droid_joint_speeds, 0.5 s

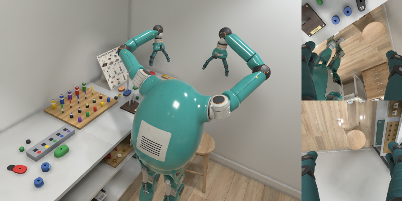R joints 116 52 -52 99 119 -115 -6, 361 -89 1234, 0 0 -100, 0 100 0, 126, tips 0 -75 146, 12 74 147, -12 74 147. L joints 79 80 -40 88 -72 109 0, 457 354 1116, -4 -21 -98, 84 -54 8, 126, tips 0 75 145, 12 -74 147, -12 -74 147. Torso joints 474. Base. Camera -1093 -430 1896, 74 39 -55, 52 -85 9

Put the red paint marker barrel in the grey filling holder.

[0.01, 0.00, 0.00, 0.00, 0.00, 0.00, 0.00, 0.00, 0.000, 0.000, 0.000, 0.000, 0.000, 0.000, 0.000, 0.000, 0.000, -0.78, 0.12, 0.59, 0.07, -0.16, -0.12, 0.74, 0.00, 0.000, 0.000, 0.000, 0.000, 0.000, 0.000, 0.000, 0.000, 0.000, -0.001, 0.000, 0.000, 0.000]
